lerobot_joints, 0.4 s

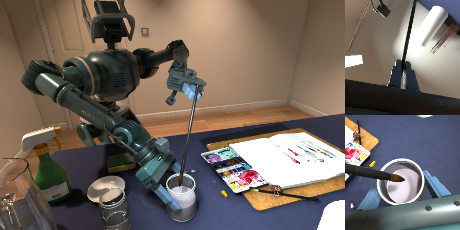R joints -68 133 38 75 108 -17 12, 668 -371 814, 69 13 -71, 17 -98 -1, 82. L joints 108 -12 -114 56 8 -15 -46, 640 -252 1041, 69 -72 -9, 66 67 -33, 7. Torso joints 249. Camera 884 -707 1207, -53 75 -40, 83 56 -4
{"right_j1.pos": -67.5, "right_j2.pos": 132.6, "right_j3.pos": 38.4, "right_j4.pos": 75.3, "right_j5.pos": 107.5, "right_j6.pos": -17.4, "right_j7.pos": 11.9, "right_grip.pos": 74, "left_j1.pos": 108.1, "left_j2.pos": -11.9, "left_j3.pos": -114.1, "left_j4.pos": 55.7, "left_j5.pos": 8.2, "left_j6.pos": -15.3, "left_j7.pos": -45.7, "left_grip.pos": 6, "t1.pos": 249.2}

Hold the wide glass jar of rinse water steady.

{"right_j1.pos": -67.5, "right_j2.pos": 132.6, "right_j3.pos": 38.4, "right_j4.pos": 75.4, "right_j5.pos": 107.5, "right_j6.pos": -17.4, "right_j7.pos": 11.9, "right_grip.pos": 65, "left_j1.pos": 98.0, "left_j2.pos": -14.8, "left_j3.pos": -110.1, "left_j4.pos": 50.2, "left_j5.pos": -1.6, "left_j6.pos": -16.3, "left_j7.pos": -46.1, "left_grip.pos": 0, "t1.pos": 249.2}
